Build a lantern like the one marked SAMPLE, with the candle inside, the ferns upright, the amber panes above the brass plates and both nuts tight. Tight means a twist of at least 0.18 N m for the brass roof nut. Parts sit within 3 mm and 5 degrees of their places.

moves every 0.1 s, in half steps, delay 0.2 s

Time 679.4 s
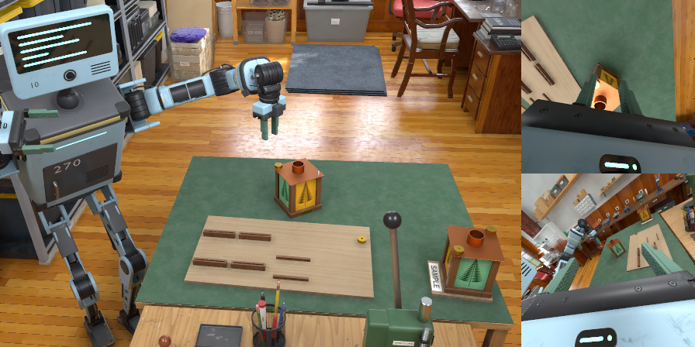C533 R360653548599506515512535407110e264711521 L503702618500600500568500573038e466676679

B460541462
B460541462
B461541462
B461540463
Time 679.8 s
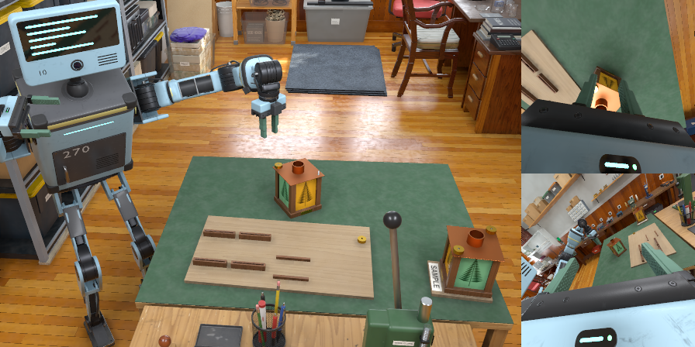C533 R352653569600506503501535406110e254711553 L502702622500600500576500565038e473676687

B462539464
B463538465
B464537465
B465536466
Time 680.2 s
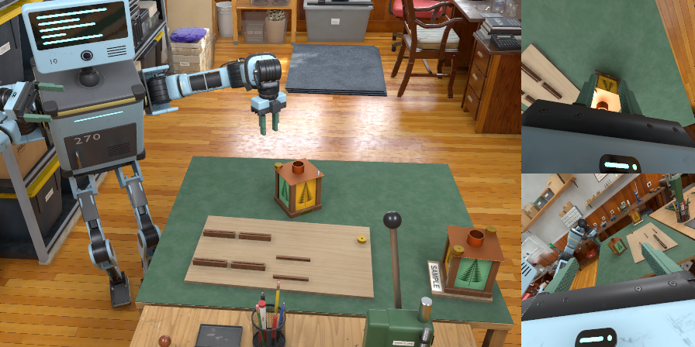C533 R347653590599506492490535407110e248711585 L502702626500600500583500556038e480676694

B466535468
B467534469
B469532470
B470530472
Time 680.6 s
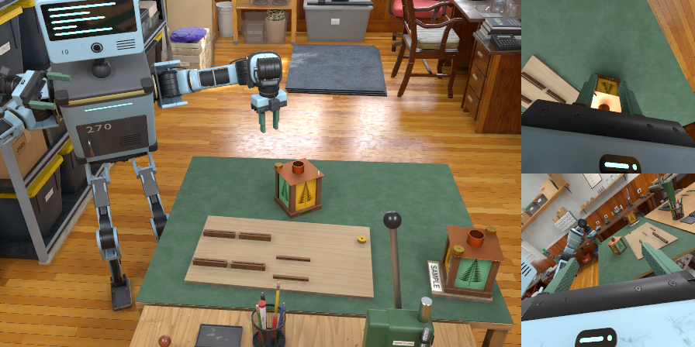C533 R345653610598506482481535408110e245711614 L503702629500600500588500547038e488676699

B471529473
B473528475
B475525476
B477523478
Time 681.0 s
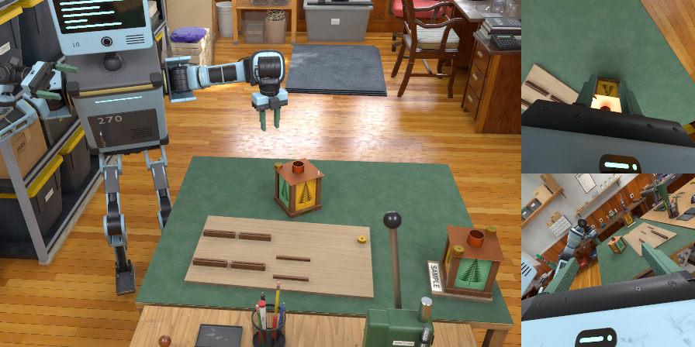C533 R344653626596506473473535410110e246711639 L503702632500600500592500539038e494676703

B479521480
B482519483
B484516485
B486514487
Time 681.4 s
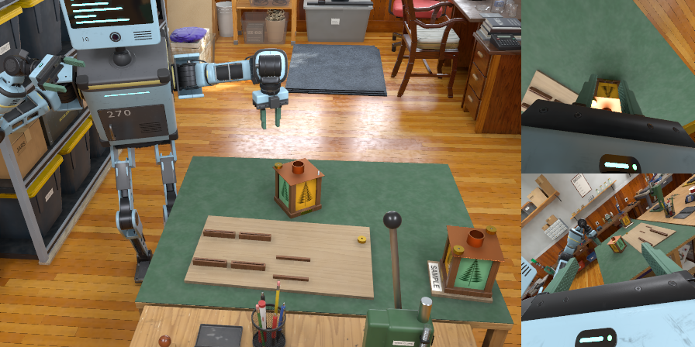C533 R345653639594506467467535412110e247711657 L504702634500600500594500533038e499676705

B487512488
B490510490
B492507493
B495505496
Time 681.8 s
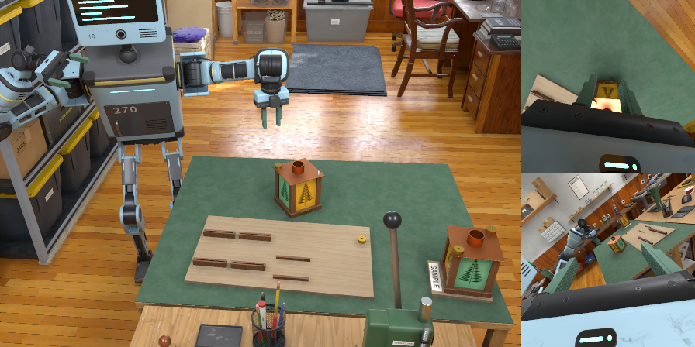C533 R346653646593506463464535414110e249711667 L505702635500600500596500529038e502676707

B497503498
hold
B500501499
B499503497
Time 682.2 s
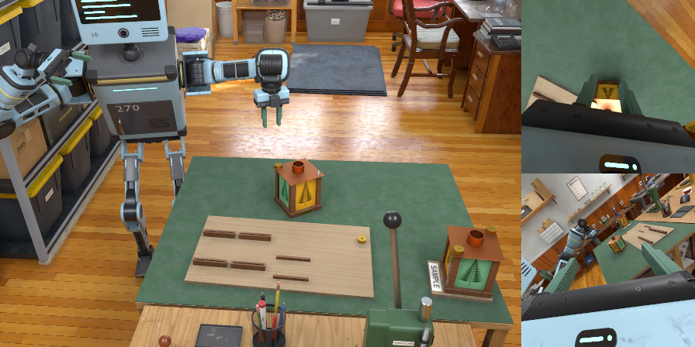C533 R346653649592506462463535414110e249711670 L505702636500600500596500528038e503676707

B498506496
B497508495
B497509494
B497510493
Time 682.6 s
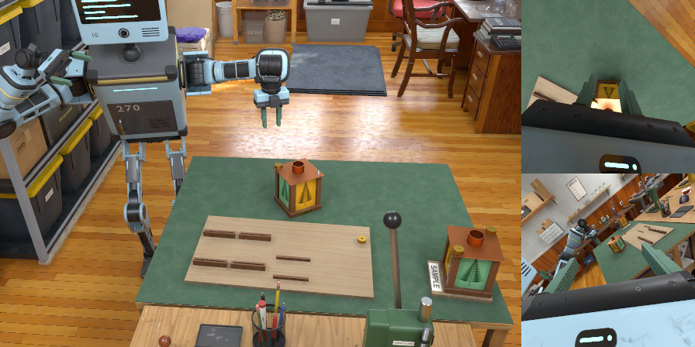C533 R347653649592506462462535414110e250711672 L505702635500600500596500528038e505676707

B496512492
B495514490
B495516489
B494518488
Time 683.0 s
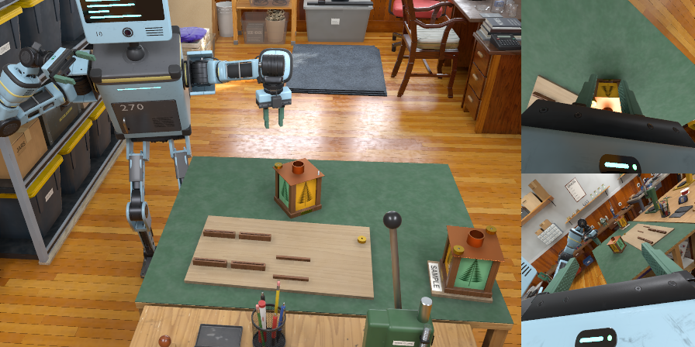C533 R349653652591506460460535415110e253711677 L507702634500600500597500525038e508676705

B493519487
B493520486
B493522485
B493524484
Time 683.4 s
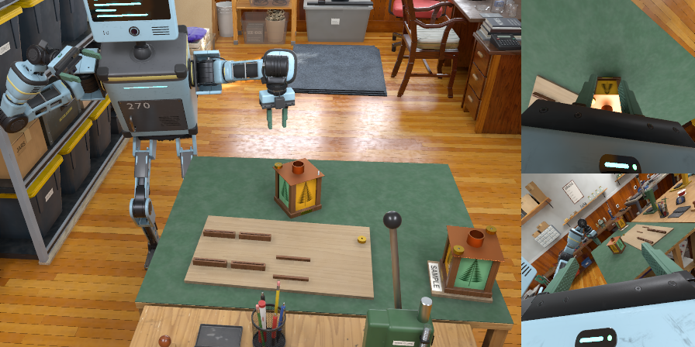C533 R353653656590506456457535417110e258711685 L510702633500600500598500522038e514676704

B492525483
B491526482
B491528481
B491529480
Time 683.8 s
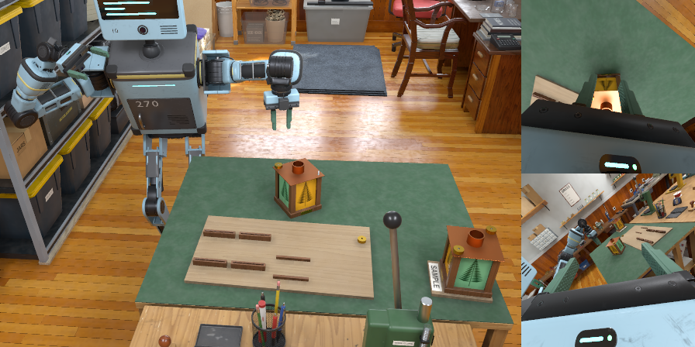C533 R358653661587506452453535419110e265711696 L514702630500600500599500517038e522676701

B490530479
B489532479
B489533478
B489534477
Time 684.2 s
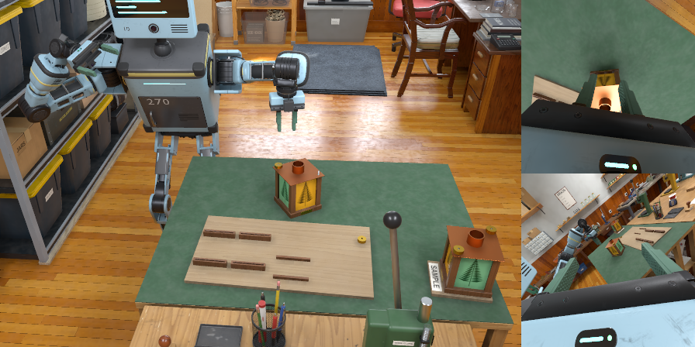C533 R365653668584506446448535422110e274711708 L518702627500600500599500511038e531676697

B489534476
B489536476
B489537475
B488538475
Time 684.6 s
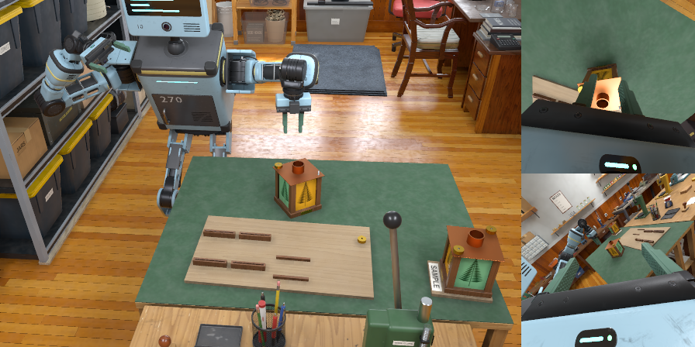C533 R373653675580506440442535426110e286711721 L523702623500600500600500504038e541676691

B487538474
B487539473
B488539473
B488540473
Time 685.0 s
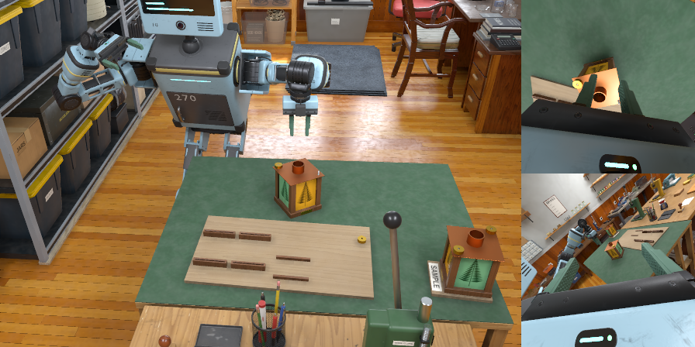C533 R383653681575506434437535431110e300711734 L529702618500600500600500496038e551676685

B488540473
B487540473
B487541472
B487541472
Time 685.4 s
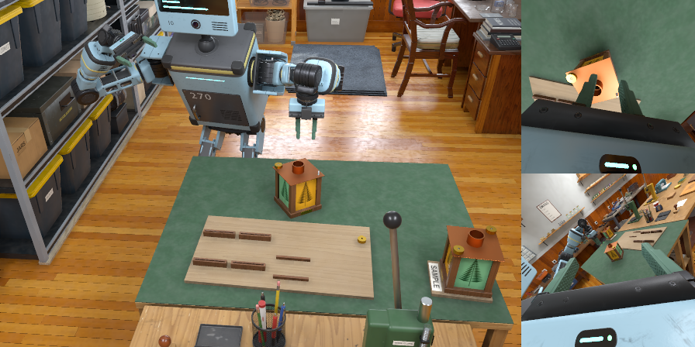C533 R393653687570506428431535436110e315711747 L534702612500600500599500487038e562676677

B487541472
B487541472
B487541472
B487541472
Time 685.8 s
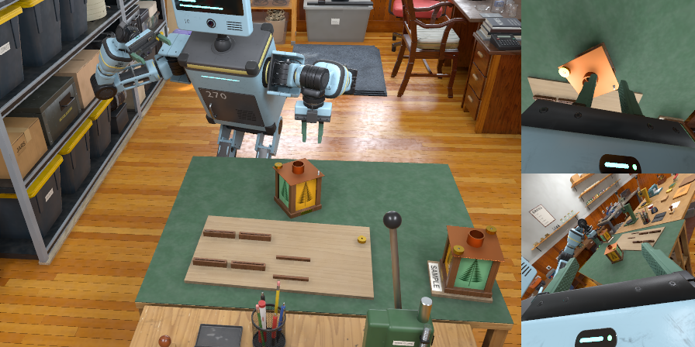C533 R405653693563506423426535442110e332711759 L538702606500600500598500479038e572676668

B487541472
B487541473
B487540473
B487539473
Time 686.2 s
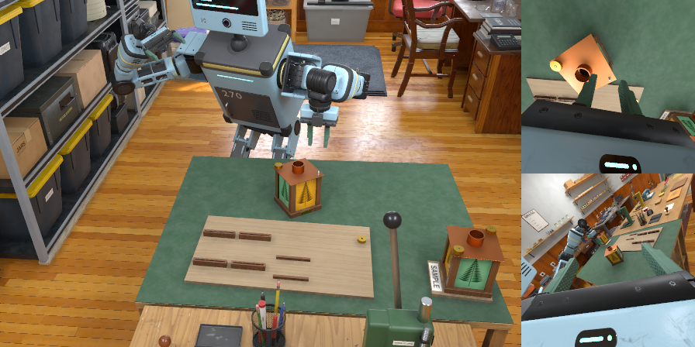C533 R417653697556506418421535449110e350711769 L542702599500600500596500471038e581676658

B488539473
B488538474
B488537475
B488537476
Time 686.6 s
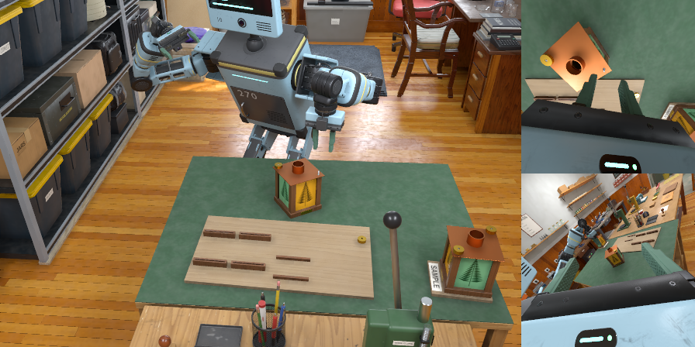C533 R429653700549506413418535456110e368711778 L546702592500600500593500463038e589676648

B488536476
B489535475
B489534477
B489533478
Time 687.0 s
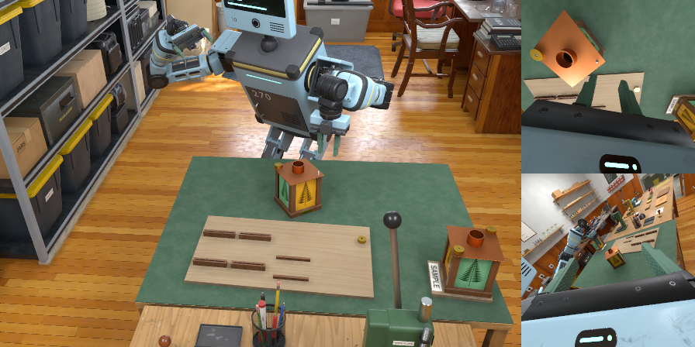C533 R440653702543506410414535462110e385711784 L548702586500600500590500456038e596676638

B490532478
B490531479
B490530480
B491528481
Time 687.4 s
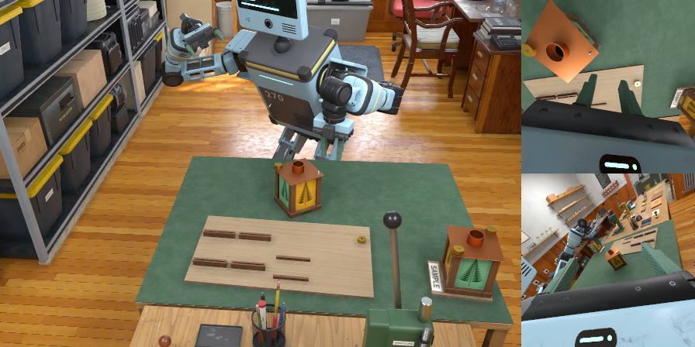C533 R450653704536506407412535468110e400711789 L550702580500600500587500450038e601676629

B492527481
B492525482
B492524484
B492523485
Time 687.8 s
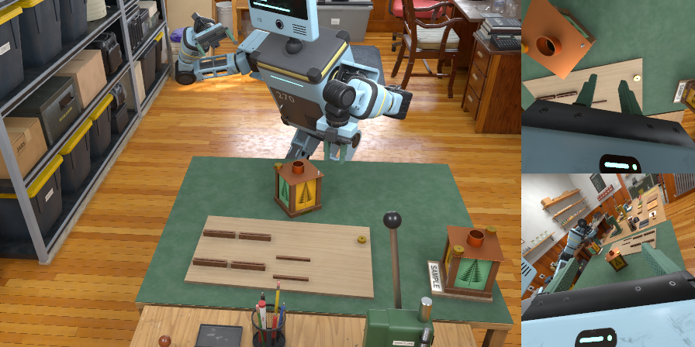C533 R459653704531506405410535473110e414711792 L551702575500600500584500445038e605676621

B493521486
B494519487
B494518488
B494516488
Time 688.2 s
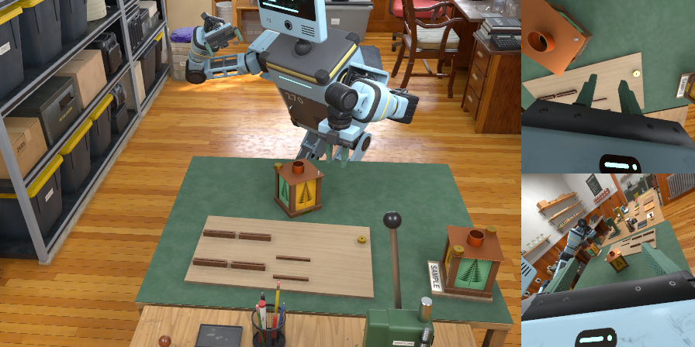C533 R466653704527506404409535477110e424711794 L553702571500600500581500441038e608676615

B495514490
B496513491
B496511493
B497509494
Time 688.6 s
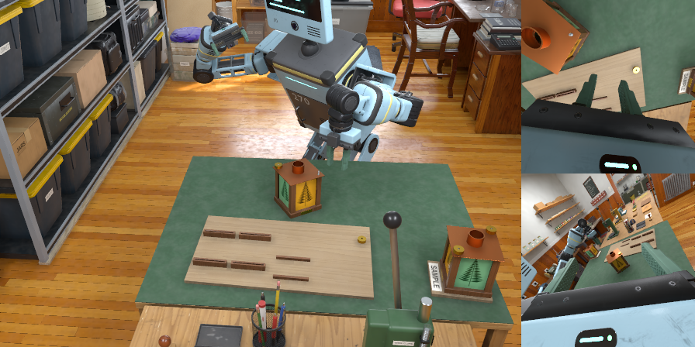C533 R471653704523506403408535480110e432711795 L553702568500600500579500439038e610676610

B498508495
B498506496
B498504497
hold
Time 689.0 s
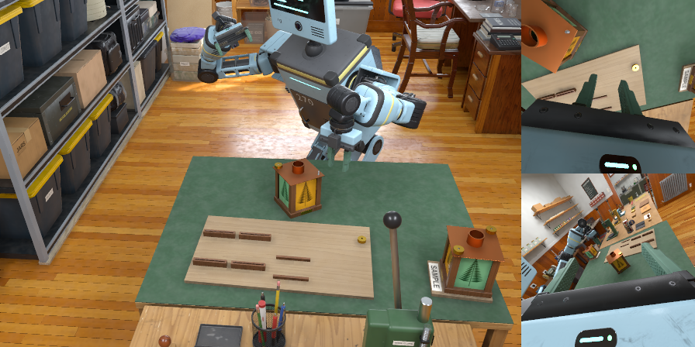C533 R473653704522506403408535482110e436711795 L553702566500600500578500437038e611676608

hold
hold
hold
hold
